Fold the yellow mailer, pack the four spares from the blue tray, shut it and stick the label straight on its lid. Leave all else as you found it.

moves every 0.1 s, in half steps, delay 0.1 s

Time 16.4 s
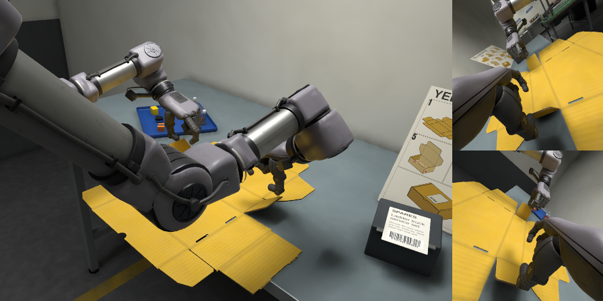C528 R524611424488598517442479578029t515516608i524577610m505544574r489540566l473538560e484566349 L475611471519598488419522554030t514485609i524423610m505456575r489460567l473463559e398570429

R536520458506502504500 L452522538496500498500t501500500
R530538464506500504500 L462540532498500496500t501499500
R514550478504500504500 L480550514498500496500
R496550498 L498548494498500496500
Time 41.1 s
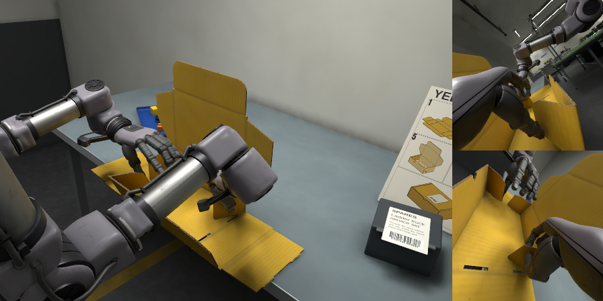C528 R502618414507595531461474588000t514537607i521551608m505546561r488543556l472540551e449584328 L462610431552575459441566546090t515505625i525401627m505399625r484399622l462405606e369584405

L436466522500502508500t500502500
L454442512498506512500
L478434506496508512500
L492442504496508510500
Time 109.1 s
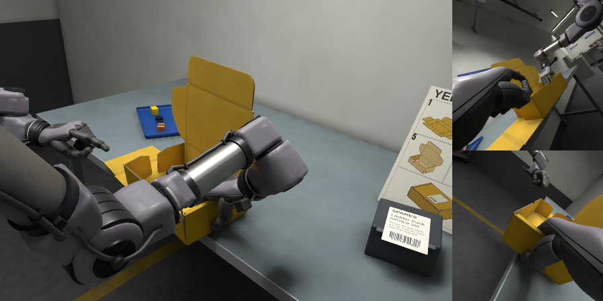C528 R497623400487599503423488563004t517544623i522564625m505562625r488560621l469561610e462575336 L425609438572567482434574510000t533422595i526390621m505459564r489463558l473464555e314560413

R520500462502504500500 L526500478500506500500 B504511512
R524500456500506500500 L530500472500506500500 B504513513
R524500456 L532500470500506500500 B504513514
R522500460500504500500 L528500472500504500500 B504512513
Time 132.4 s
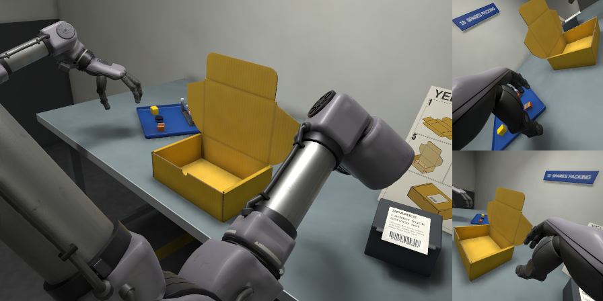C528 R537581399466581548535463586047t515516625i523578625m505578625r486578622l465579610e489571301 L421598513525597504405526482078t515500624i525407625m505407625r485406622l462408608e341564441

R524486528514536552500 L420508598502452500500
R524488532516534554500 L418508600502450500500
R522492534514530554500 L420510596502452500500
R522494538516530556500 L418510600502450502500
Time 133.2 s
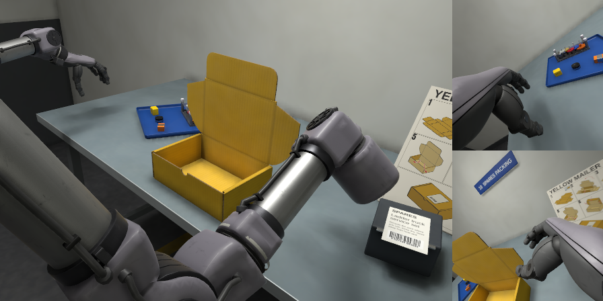C528 R545576415449533580584498554047t515516625i523578625m505578625r486578622l465579610e486574312 L387600554517597520438526426078t515500624i525407625m505407625r485406622l462407608e341556450

L488506516
L500504502
hold
hold
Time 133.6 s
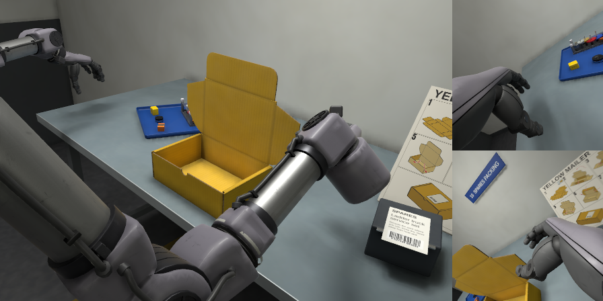C528 R546575416450527583586503551047t515516625i523578625m505578625r486578622l465579610e485575313 L384601558515597521443526422078t515500624i525407625m505407625r485406622l462407608e343556451

B499501497
B498506488
B496513475
B493520461
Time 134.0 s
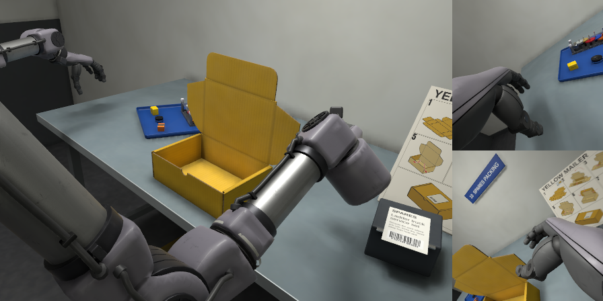C528 R546575413452527584587503549047t515516625i523578625m505578625r486578622l465579610e481575311 L387602558515597520441526423078t515500624i525407625m505407625r485406622l462407608e345556453

B491526449
B489531439
B488535431
B488538426
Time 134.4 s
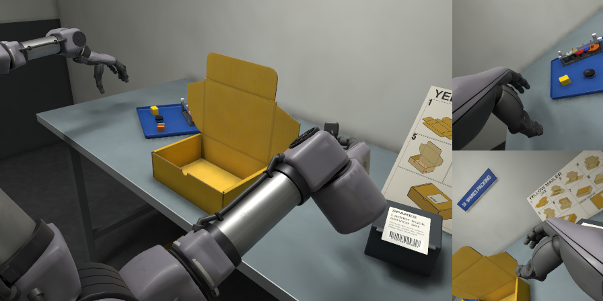C528 R545575394466527590594503534047t515516625i523578625m505578625r486578622l465579610e463575302 L411601562518597518430525434078t515500624i525407625m505407625r485406622l462407608e353556466

B488539424
B488539424
B488538426
B489534433
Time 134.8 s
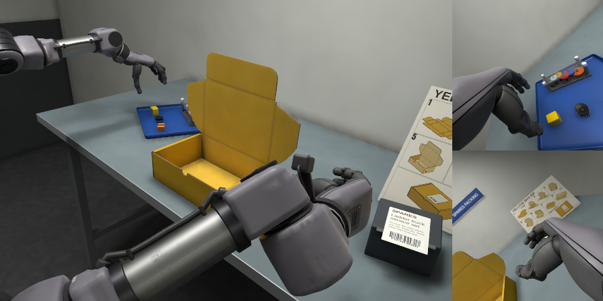C528 R537575367487527595599503512047t515516625i523578625m505578625r486578622l465579610e437575296 L445601561522597513416525451078t515500624i525407625m505407625r485406622l462407608e367556481

L500500500500500498500 B490531439
B492525450
B493520460
B495513473
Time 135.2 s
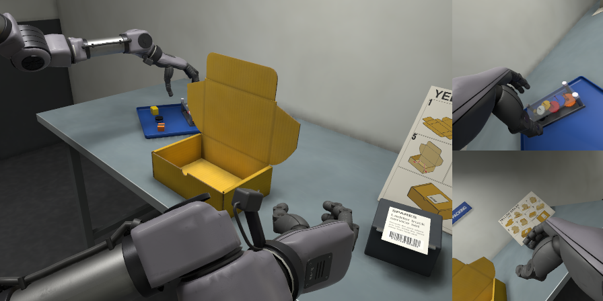C528 R528575348504527596600503495047t515516625i523578625m505578625r486578622l465579610e419575295 L470601555524597509409526466078t515500624i525407625m505407625r485406622l462407608e378556488

B498507487
R502500500
hold
hold
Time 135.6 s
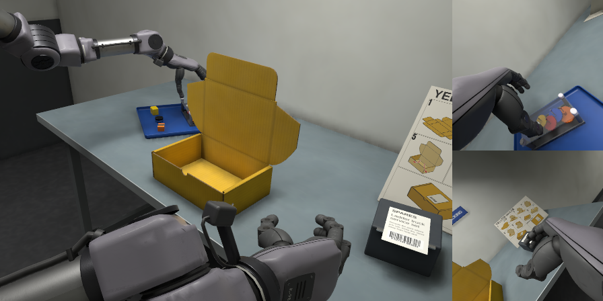C528 R526575345507527596600503492047t515516625i523578625m505578625r486578622l465579610e416575295 L475601553525597508408526469078t515500624i525407625m505407625r485406622l462407608e380556490

L500500500
hold
hold
hold
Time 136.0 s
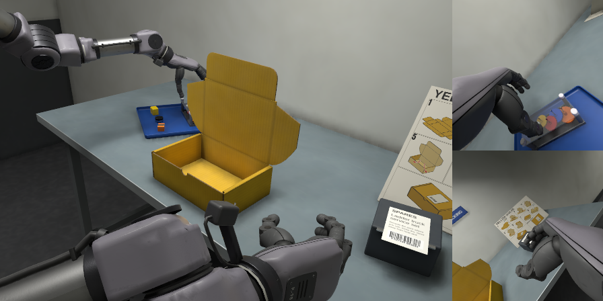C528 R526575345507527596600503492047t515516625i523578625m505578625r486578622l465579610e416575295 L475601554525597508408526469078t515500624i525407625m505407625r485406622l462407608e380556490

L494528492500496500500
L488554486500494500500
L490568486
L496562496500498500500t500497500i500503500m500502500r500501500l501504502
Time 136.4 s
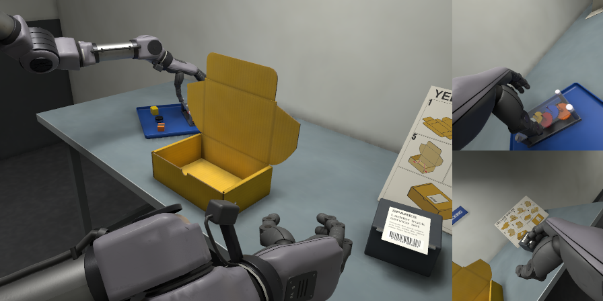C528 R526575345507527596600503492047t515516625i523578625m505578625r486578622l465579610e416575295 L473609552524597509409526467078t515500624i525407625m505407625r485406622l462407608e380559487

L502544502t500495500i500505500m500505500r500504500
L500530500t500494501i500504501m500501500r501506500l501505501
L500518500t500498500m500501500r500500499l500500501
L498510500t500497500i500502500m500503500r500501500l500499500
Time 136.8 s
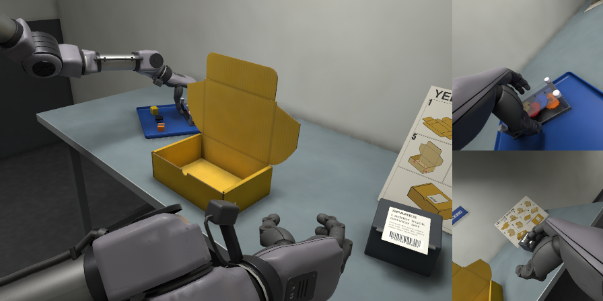C528 R526575345507527596600503492047t515516625i523578625m505578625r486578622l465579610e416575295 L473618551524597509409526467070t515495625i524411626m505410625r485411622l464414610e383559485

Lt500496500i500503500m500502500r500502500
Lt501500500i500499500m500501500r500502500
L500500500t500498500i500501500m500503500r500504500l501502500
Lt500495500i500505500m500506500r501506500l501506500
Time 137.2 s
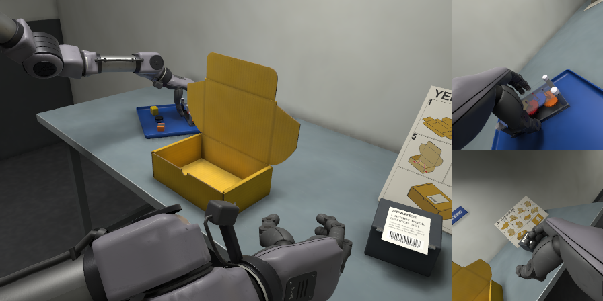C528 R526575345507527596600503492047t515516625i523578625m505578625r486578622l465579610e416575295 L473618552524597509409526466066t515493625i524412626m505412625r486412622l463412610e383559485

Lt500491500i499509500m500509500r501509500l502508500
Lt500489500i499511500m500511500r501511500l502509500
Lt500499500i500500499m500501500r501506500l501504500
Lt500494499i500502499m500502499l501504500
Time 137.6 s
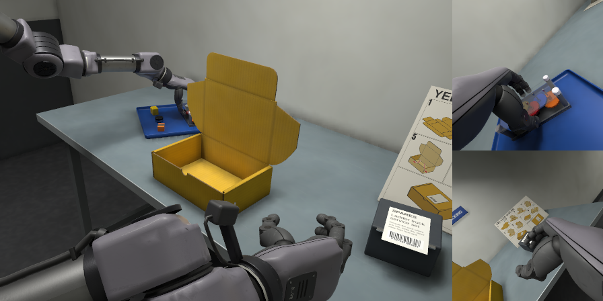C528 R526575345507527596600503492047t515516625i523578625m505578625r486578622l465579610e416575295 L473618552524597509409526467048t515485625i523422626m505422626r486421622l466422610e383559485

Lt501488498i500504499m500502499
Lt501484498i499508500m500504499r500502500
L500498500
L500488500t500486497i499510499m500505499r500503499l501503500
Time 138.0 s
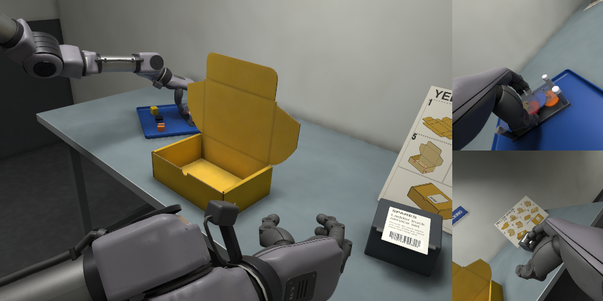C528 R526575345507527596600503492047t515516625i523578625m505578625r486578622l465579610e416575295 L473618551524597509409526466044t516482624i523422625m505423625r486421622l466425610e383559485

L500474500t500486498r500504499l501504500
L500454502t500486498i499510499m500505500l501505500
L500436502t500486497
L502428502i500507499
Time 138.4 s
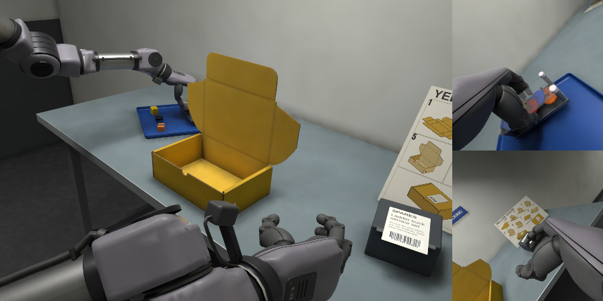C528 R526575345507527596600503492047t515516625i523578625m505578625r486578622l465579610e416575295 L473611552524597509409526466039t515480624i523425625m505427625r487423621l467428610e379559487

L502434500t500486497i500506499l499500500
L500460500t500488498i500505499
L500484500t500490499i500504500m500501500l499500500
Lt500491499l499500500
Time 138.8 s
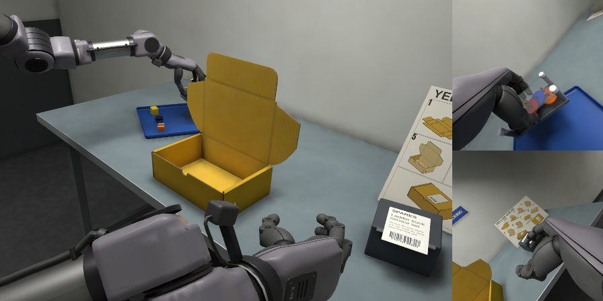C528 R526575345507527596600503492047t515516625i523578625m505578625r486578622l465579610e416575295 L473600552524597509409526466039t515480624i523425625m505427625r487423621l467427610e376557490

Li500504500l499500500
L500500500t500492499m500501500r500502500l499499500
Li500503500l499499500
L490498476500504502500t500494499m500500499l499499500
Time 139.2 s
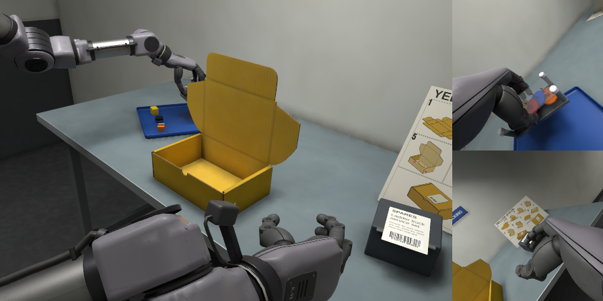C528 R526575345507527596600503492047t515516625i523578625m505578625r486578622l465579610e416575295 L473600552524597509409526466040t515481624i523425625m505427625r486422622l466427610e376557490

L474492434500512504500l499500500
L458492400498518508500l499500500
L454490390498520508500t500492499i500504499m500501500l499500500
L456488388498520508500t500489498i500505499m500502500l499500500
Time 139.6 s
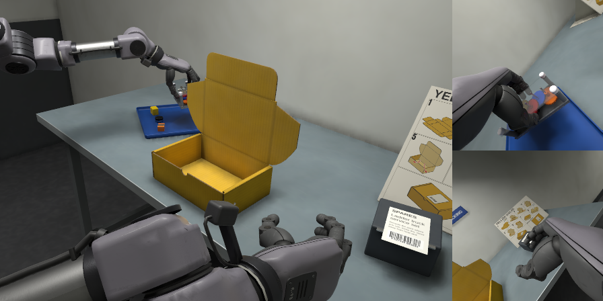C528 R526575345507527596600503492047t515516625i523578625m505578625r486578622l465579610e416575295 L466599533521598506405522477040t515481624i523425625m505426624r486422622l466427610e359559491

L458488392498520508500t500488498i500506499r500503500l499500500
L456490392498520508500t500487498m500503500l499500500
L456490390496522508500t500488498l499500500
L456490392496522508500t500489498l499500500
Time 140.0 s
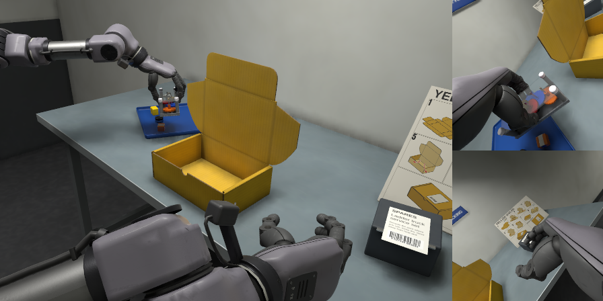C528 R526575345507527596600503492047t515516625i523578625m505578625r486578622l465579610e416575295 L456597510516599503402516491039t515480624i523425625m505427625r487423622l466426610e345556492

L456486388498520508500t500490499l499500500
L456488388498520508500t500491499i500504500m500502500l498500500
L458490390496520508500t501492499l498500500
L468492416496516508500i500503500m500501500l498500500
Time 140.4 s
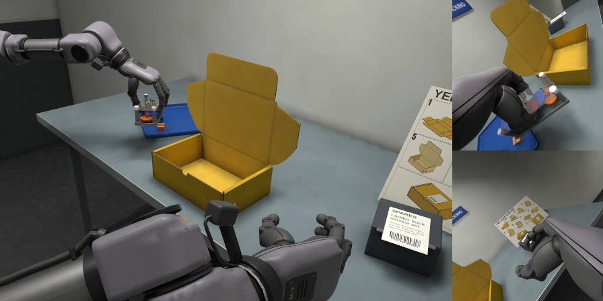C528 R526575345507527596600503492047t515516625i523578625m505578625r486578622l465579610e416575295 L447594486510599500401510505040t515481624i523425625m505427625r487423622l466426610e336555491

L484494460498508504500t500493499l498500500
Lt500494499i500503499l498500500
Lt500495499l498500500
Li500502500r500502500l498500500
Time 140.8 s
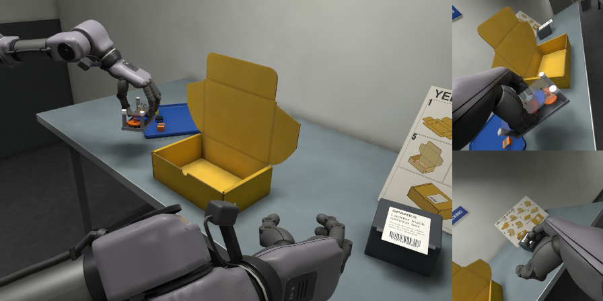C528 R526575345507527596600503492047t515516625i523578625m505578625r486578622l465579610e416575295 L444593481509600499401509508040t515481624i523425625m505427625r487423622l466426610e335556489

Lt500492499i500503500m500501499l498500500
L508500496500504500500t500488499i500505500m500502499r500503500l498500500
L542500476500522500500t500488498i500506499l498500500
L582500450502544500500m500503499r500503499l498501500
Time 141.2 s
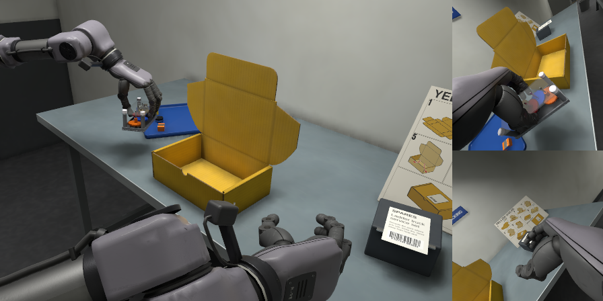C528 R525575345507527596600503492047t515516625i523578625m505578625r486578622l465579610e416575295 L447594479508600499401508515039t515480624i523425625m505427625r487423622l466426610e340562485

L606498432502556498500t500491498i500504499m500502499l498501500
L606498430504558496500t500492499i500503500l498501500
L602500434506558496500i500503500l498501500
L598502436506556496500t501489499i500505500m500503500l498501500
